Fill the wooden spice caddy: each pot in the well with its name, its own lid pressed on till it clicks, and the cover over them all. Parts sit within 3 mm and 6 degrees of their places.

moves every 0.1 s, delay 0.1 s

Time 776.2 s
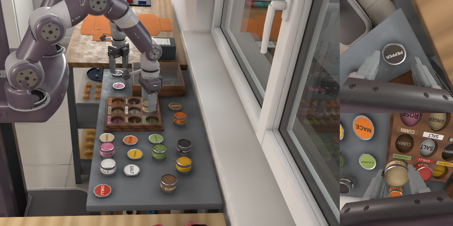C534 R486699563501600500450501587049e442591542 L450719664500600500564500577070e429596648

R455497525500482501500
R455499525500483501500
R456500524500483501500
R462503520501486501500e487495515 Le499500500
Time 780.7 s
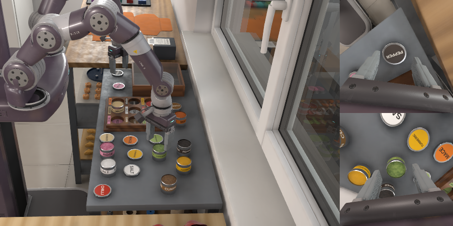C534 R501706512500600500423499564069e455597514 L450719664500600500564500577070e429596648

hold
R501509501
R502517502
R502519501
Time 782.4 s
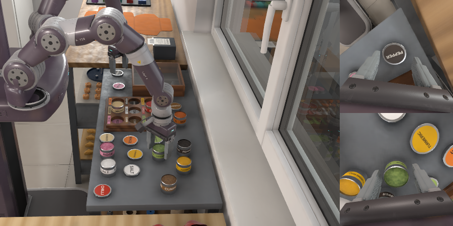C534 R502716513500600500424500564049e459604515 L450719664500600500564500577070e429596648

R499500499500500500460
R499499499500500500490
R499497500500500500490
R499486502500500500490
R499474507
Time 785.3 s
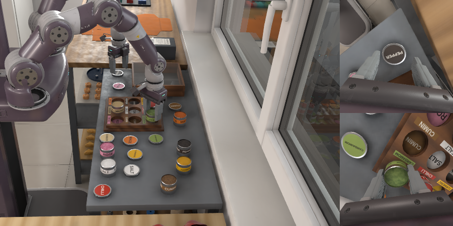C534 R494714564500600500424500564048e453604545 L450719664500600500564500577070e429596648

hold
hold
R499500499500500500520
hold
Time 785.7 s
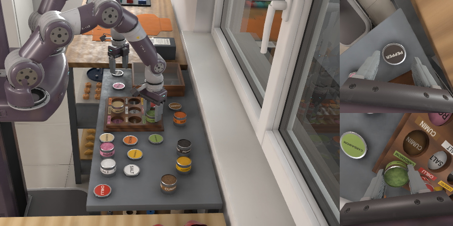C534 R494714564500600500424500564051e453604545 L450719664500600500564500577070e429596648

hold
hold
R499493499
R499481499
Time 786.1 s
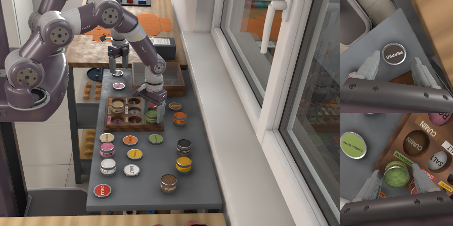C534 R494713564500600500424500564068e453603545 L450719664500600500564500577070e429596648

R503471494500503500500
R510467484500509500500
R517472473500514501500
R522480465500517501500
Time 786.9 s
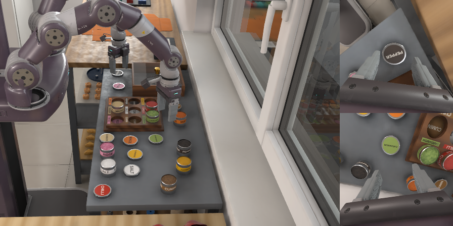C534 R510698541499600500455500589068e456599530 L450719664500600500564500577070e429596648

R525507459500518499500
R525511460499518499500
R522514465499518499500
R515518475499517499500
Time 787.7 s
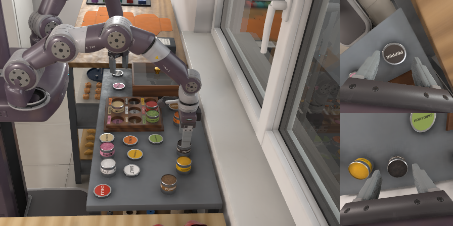C534 R523707521500600500491500600068e465612519 L450719664500600500564500577070e429596648

hold
hold
R500507501
R501516502
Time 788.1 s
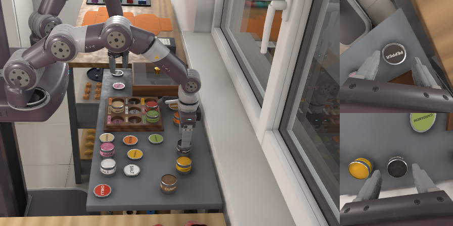C534 R523708521500600500491500600068e465613519 L450719664500600500564500577070e429596648

R500519501
R500516500500500500500
R499512499
R498508499
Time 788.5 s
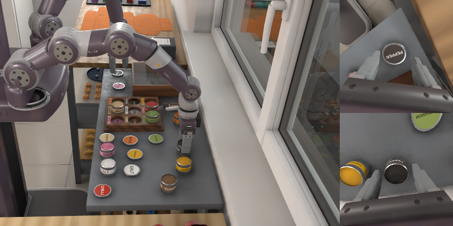C534 R524715521500600500491500600068e467618520 L450719664500600500564500577070e429596648

R499504499
R499501500
hold
hold
R499499499500500500460
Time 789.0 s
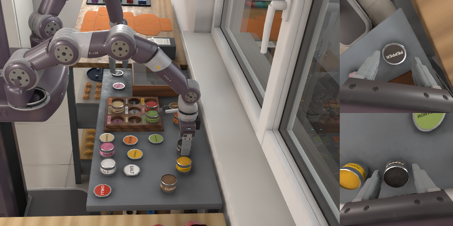C534 R524716521500600500491500600068e468619520 L450719664500600500564500577070e429596648

R499499499500500500460
R499499499500500500460
R499499500500500500490
R499497500500500500490
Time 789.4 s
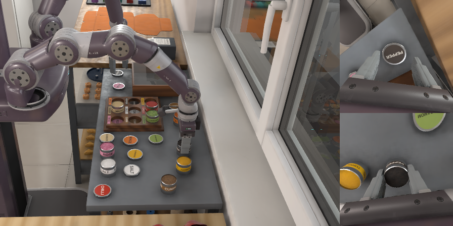C534 R524716521500600500491500600049e468619520 L450719664500600500564500577070e429596648

R498485502500500500490
R495471506
R487466518500497500500
R479468531500494500500
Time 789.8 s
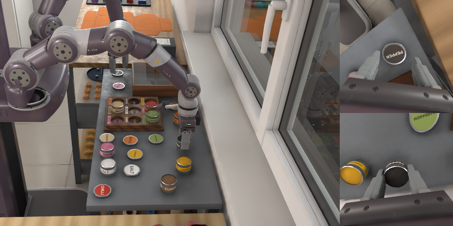C534 R522708523500600500491500600049e464610522 L450719664500600500564500577070e429596648

R473474541500490501500
R470480545500486501500
R470487546501485501500
R470490545501485501500
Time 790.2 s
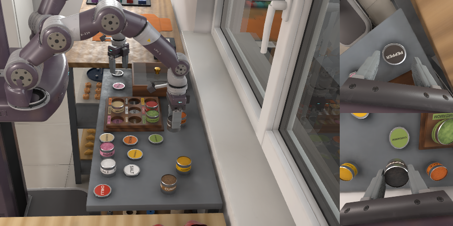C534 R511699541501600499474501597049e455599531 L450719664500600500564500577070e429596648

R469493546501485501500
R469494546501485501500
R468496547500485500500
R468498547500485500500
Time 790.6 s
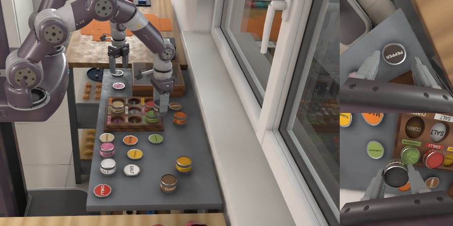C534 R498696561500600499453501588049e447594542 L450719664500600500564500577070e429596648

R469500546501485501500
R469501547501485501500
R469502546501485501500
R470504544501485500500
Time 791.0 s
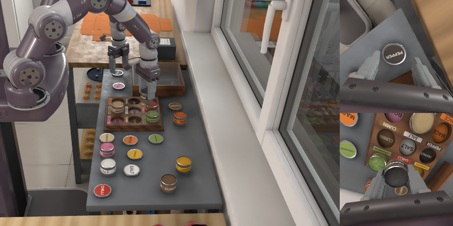C534 R484697581500600499435501576049e441594553 L450719664500600500564500577070e429596648

R474507538501488500500
R479509530501492501500
R488506516501495501500
R496502505501498500500
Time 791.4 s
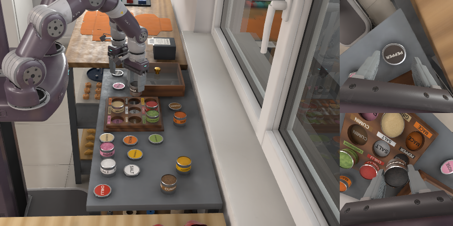C534 R474700596500600499424500565049e437597560 L450719664500600500564500577070e429596648

hold
hold
R499510500
R499521500
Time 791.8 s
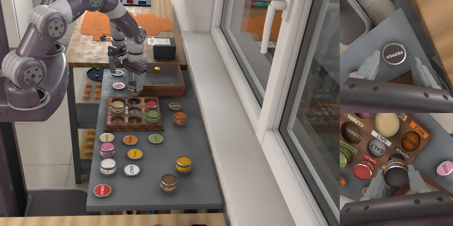C534 R474701596500600500423500564049e438598561 L450719664500600500564500577070e429596648

R499522500
R500518499
R500513499
R499510499
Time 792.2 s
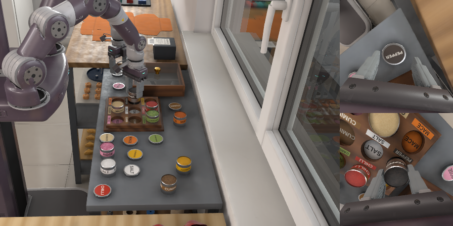C534 R474710596500600500423500564049e440604563 L450719664500600500564500577070e429596648

R499508499
R499508499
hold
R499500499
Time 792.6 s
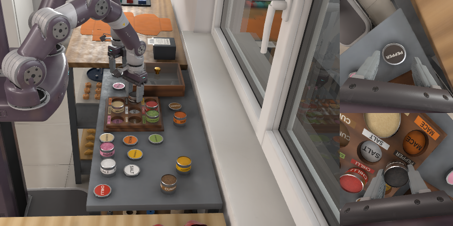C534 R474714596500600500423500564049e441606564 L450719664500600500564500577070e429596648

hold
hold
R499500499500500500519
hold
hold
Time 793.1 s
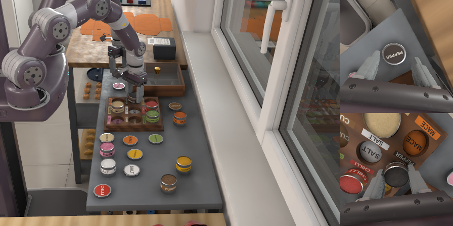C534 R474714596500600500423500564068e441606564 L450719664500600500564500577070e429596648

hold
R499491499
R499478499
R501470491
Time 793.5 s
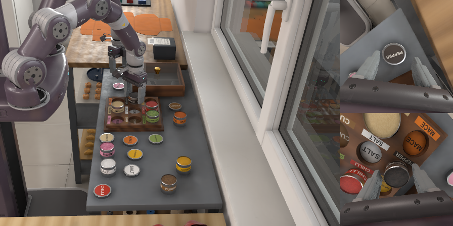C534 R474712596500600500423500564068e440603563 L450719664500600500564500577070e429596648

R506467476
R509471463
R511480455
R512488450
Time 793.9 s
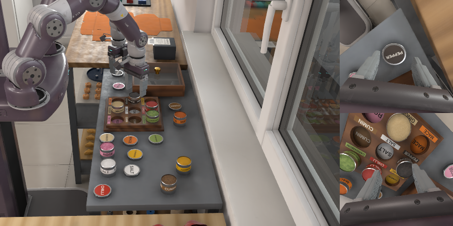C534 R477699585500600501423500564068e439593552 L450719664500600500564500577070e429596648

R513492448
R514494448
R513497449
R512499448
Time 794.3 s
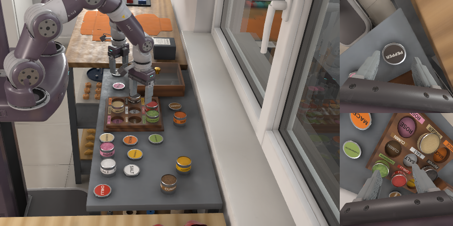C534 R484696564500600501423499564068e441589540 L450719664500600500564500577070e429596648

R513500447
R513500448
R513501448
R513502448
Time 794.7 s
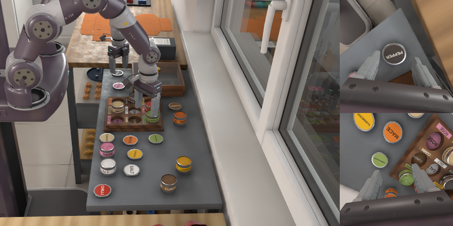C534 R490696542499600500423499564068e445589529 L450719664500600500564500577070e429596648

R513503448500500499500
R513504448
R513505448
R514505448
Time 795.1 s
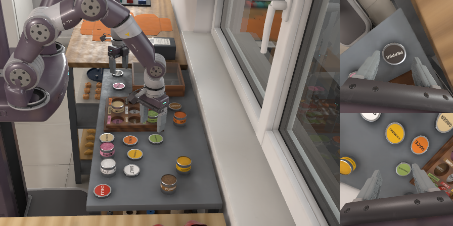C534 R496698520500600501423499564068e449591517 L450719664500600500564500577070e429596648

R513506448
R513507448
R513507449
R513508449
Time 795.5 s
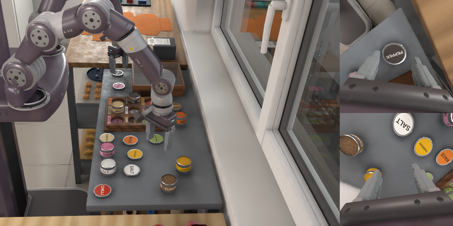C534 R502700498499600501423499564068e453597505 L450719664500600500564500577070e429596648

R512509449
R511510454
R510512461
R506509474
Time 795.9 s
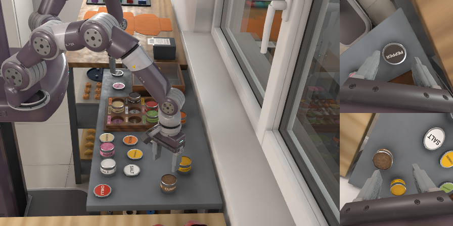C534 R508704478499600501423499564068e457606495 L450719664500600500564500577070e429596648

R502504489
hold
hold
hold
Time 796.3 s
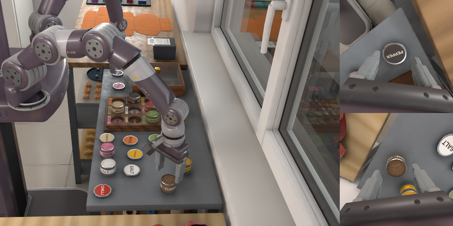C534 R509706474500600500423500564068e458608493 L450719664500600500564500577070e429596648

hold
R499508499
R499517499
R499519500
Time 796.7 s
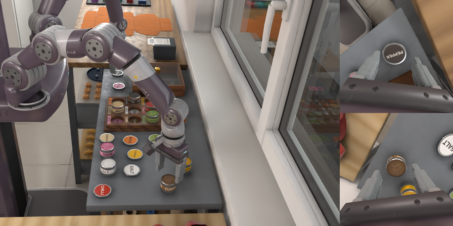C534 R509709474499600500423500564068e459610493 L450719664500600500564500577070e429596648

R500517500
R499512500
R498508500
R499504500
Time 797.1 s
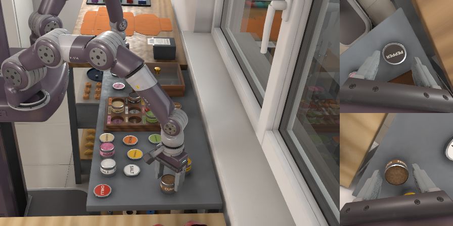C534 R510715474499600500423500564068e460614492 L450719664500600500564500577070e429596648

hold
hold
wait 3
R499498501
hold
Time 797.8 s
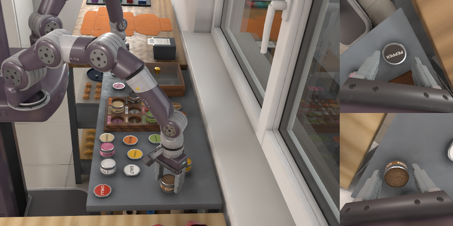C534 R510716474500600500423500564068e460614492 L450719664500600500564500577070e429596648

hold
hold
R499499500500500500460
R499499500500500500460
R499499500500500499460
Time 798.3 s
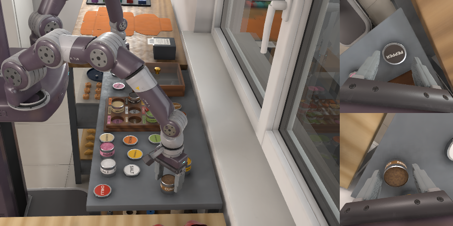C534 R510716474500600500423500564049e460614492 L450719664500600500564500577070e429596648

R499499500500500499490
R498492501500500500490
R498480502500500500490
R495470511
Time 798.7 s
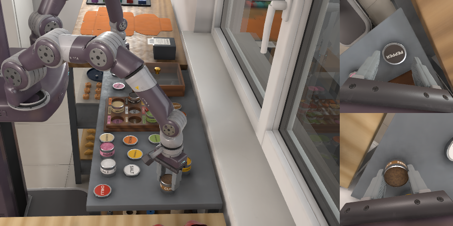C534 R509714474500600500423500564049e459611493 L450719664500600500564500577070e429596648

R490467526
R486471538
R484478545
R483484547
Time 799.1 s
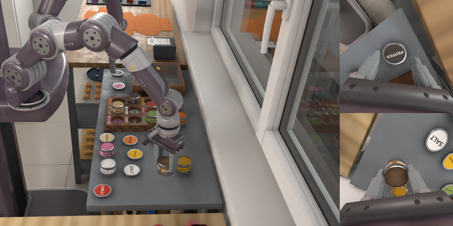C534 R505702486501600499423501564049e453598502 L449719664500600500564500577070e429596648

R483488548
R482491549501500501500
R482493549
R482495549
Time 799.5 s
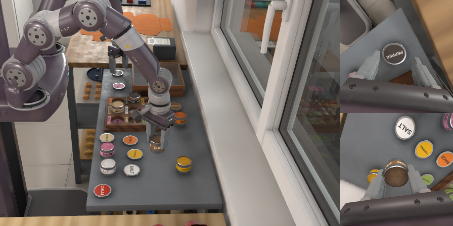C534 R497697507501600499423501564049e447590514 L450719664500600500564500577070e429596648

R482496549
R482498550
R482499549501500501500
R482500549
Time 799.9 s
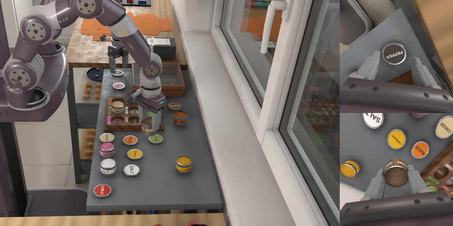C534 R490696528501600499423501564049e443587525 L450719664500600500564500577070e429596648

R482501549
R482502549
R482504549
R483506544
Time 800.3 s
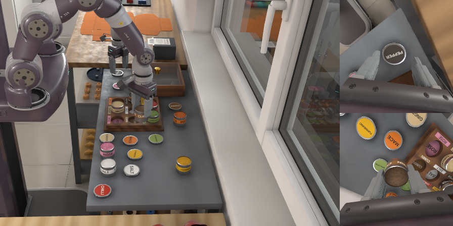C534 R482697549500600499423501564049e439587536 L450719664500600500564500577070e429596648

R486508536
R491507523501500500500
R496503510
hold
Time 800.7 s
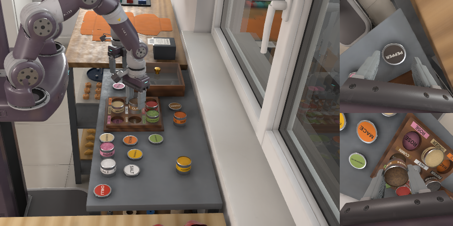C534 R477700563500600500423500564049e439589542 L450719664500600500564500577070e429596648

hold
hold
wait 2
R500500499
hold
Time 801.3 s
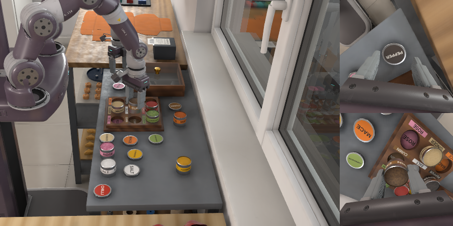C534 R477700563500600500423500564049e439589542 L450719664500600500564500577070e429596648

hold
hold
R498510498
R498521497
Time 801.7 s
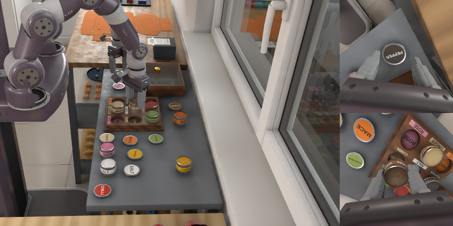C534 R477702563500600500423500564049e440590542 L449719664500600500564500577070e429596648

R499522498
R499518499
R499513499
R499510499
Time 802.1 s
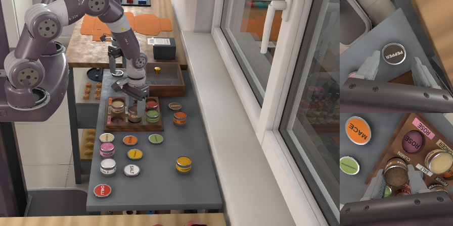C534 R477710563500600500423500564049e443595544 L450719664500600500564500577070e429596648

R498509498
R499508499
hold
hold
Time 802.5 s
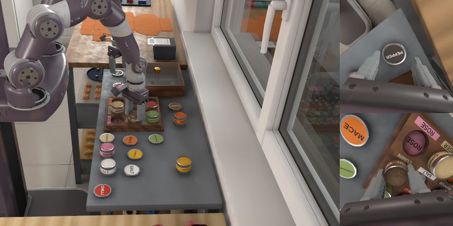C534 R477714562500600500423500564049e445598545 L450719664500600500564500577070e429596648

hold
R499500499500500500520
hold
hold
hold
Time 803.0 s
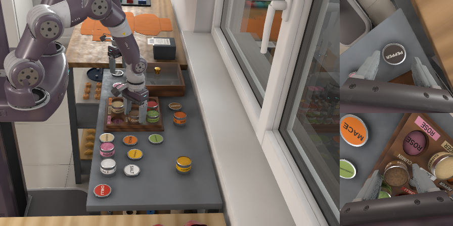C534 R477714562500600500423500564069e445598545 L450719664500600500564500577070e429596648

R499492499
R499480499
R504472492500502500500
R513470480500505500500
